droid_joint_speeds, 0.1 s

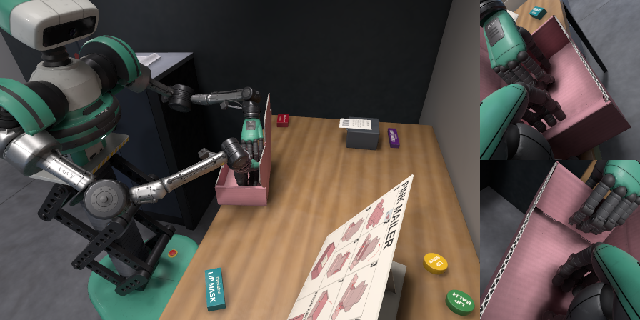R joints 55 9 -49 68 64 -75 -49, 522 48 19, 0 -5 -100, 5 100 -5, 32, tips 15 23 124, 21 70 126, 4 70 125, -12 71 122, -27 72 109. L joints 35 37 -22 86 79 -84 -64, 501 203 36, 1 -5 -100, -15 99 -5, 47, tips 15 -17 124, 21 -78 125, 4 -78 125, -13 -78 122, -27 -79 109. Torso joints 256. Base. Camera 752 -673 649, -26 78 -57, 96 25 -9

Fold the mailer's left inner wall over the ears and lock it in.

[0.00, 0.00, 0.00, 0.00, 0.00, 0.00, 0.00, 0.59, 0.000, 0.000, 0.000, 0.000, 0.000, 0.000, 0.000, 0.000, 0.000, 0.000, 0.000, 0.000, 0.000, 0.000, 0.000, 0.09, -0.04, -0.09, -0.14, -0.05, -0.06, -0.09, 0.55, 0.000, 0.000, 0.000, 0.000, -0.008, 0.012, 0.000, 0.000, 0.000, 0.000, 0.000, 0.000, 0.000, 0.000, 0.000, 0.000, 0.000, 0.000, 0.00]
